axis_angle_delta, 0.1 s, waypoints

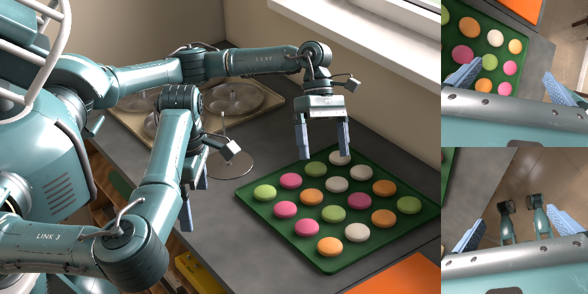R 352 0 1022, 0 0 -100, 0 -100 0, 110. L 562 298 939, 14 -58 -80, -65 -67 37, 110. Base. Camera 668 -983 1824, -21 81 -55, 98 19 -9

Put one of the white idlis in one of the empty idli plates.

right position: 0.0 0.0 0.0; rotation: 0.77 0.64 0.03 0.1
left position: 3.8 -5.6 -0.2; rotation: 0.39 0.59 0.71 22.4
base: 0.0 0.0 0.0
